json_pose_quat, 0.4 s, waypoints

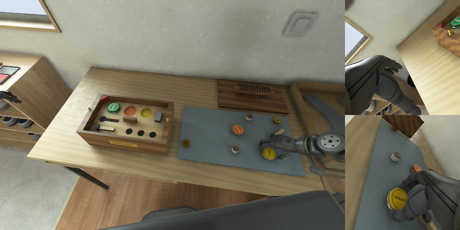R 299 -433 901, 0 0 -100, 73 68 0, 49, tips 13 9 105, 20 71 106, 5 70 105, -8 34 55, -18 33 50. L 500 479 1091, 0 0 -100, -97 26 0, 81, tips 13 10 103, 18 -89 104, 3 -90 105, -11 -90 102, -24 -88 86. Base. Head -9 54. Camera 124 -11 1493, 58 -9 -81, -15 -99 0
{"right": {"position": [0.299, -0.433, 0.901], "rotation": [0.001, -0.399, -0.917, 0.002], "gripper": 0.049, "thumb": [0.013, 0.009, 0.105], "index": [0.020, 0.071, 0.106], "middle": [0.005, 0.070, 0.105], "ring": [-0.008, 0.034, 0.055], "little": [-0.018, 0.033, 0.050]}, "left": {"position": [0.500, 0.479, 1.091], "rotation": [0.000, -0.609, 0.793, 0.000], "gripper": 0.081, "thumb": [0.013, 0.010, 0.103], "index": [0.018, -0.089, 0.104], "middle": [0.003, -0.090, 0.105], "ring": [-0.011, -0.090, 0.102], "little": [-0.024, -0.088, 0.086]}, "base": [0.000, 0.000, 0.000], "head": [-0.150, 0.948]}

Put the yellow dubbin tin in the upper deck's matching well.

{"right": {"position": [0.299, -0.433, 0.900], "rotation": [0.000, -0.399, -0.917, 0.002], "gripper": 0.027, "thumb": [0.014, 0.029, 0.102], "index": [0.019, 0.060, 0.105], "middle": [0.005, 0.059, 0.103], "ring": [-0.008, 0.034, 0.051], "little": [-0.017, 0.033, 0.047]}, "left": {"rotation": [0.000, -0.609, 0.793, -0.001]}, "head": [-0.147, 0.947]}
